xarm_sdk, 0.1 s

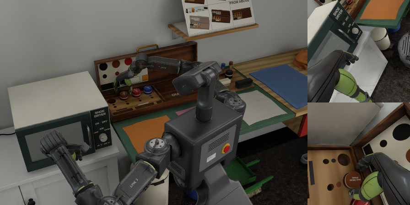R 629 -29 72, 0 0 -100, 85 52 0, 56, tips 15 12 124, 24 82 125, 6 83 125, -10 40 66, -21 39 60. L 236 473 122, -7 6 -100, -70 71 9, 96, tips 15 12 123, 21 -106 124, 4 -106 125, -13 -107 122, -28 -104 102. Base. Camera -673 814 1056, 64 -52 -57, -63 -78 0
right.set_servo_cartesian([628.6, -28.9, 71.9, -180.0, 0.1, 121.6])
right.set_gripper_position(492)
right.move_thumb(14.9, 11.8, 124.4)
right.move_index(23.8, 82.0, 125.4)
right.move_middle(6.0, 82.6, 124.9)
right.move_ring(-9.7, 40.0, 66.0)
right.move_little(-21.0, 39.4, 59.6)
left.set_servo_cartesian([236.4, 473.2, 121.7, 174.9, -0.4, -135.7])
left.set_gripper_position(850)
left.move_thumb(15.1, 12.0, 123.1)
left.move_index(21.1, -105.7, 124.2)
left.move_middle(4.0, -106.2, 125.3)
left.move_ring(-12.5, -106.9, 121.5)
left.move_little(-28.1, -104.4, 102.2)
base.move(0.0, 0.0, 0.0)

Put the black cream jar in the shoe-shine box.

right.set_servo_cartesian([623.0, -39.7, 87.9, -181.4, 0.2, 119.6])
right.set_gripper_position(500)
right.move_thumb(15.0, 11.1, 124.4)
right.move_index(23.8, 82.4, 125.4)
right.move_middle(5.9, 83.1, 124.9)
right.move_ring(-9.7, 39.9, 66.0)
right.move_little(-20.7, 39.4, 59.6)
left.set_servo_cartesian([236.3, 473.3, 121.7, 175.0, -0.3, -135.7])
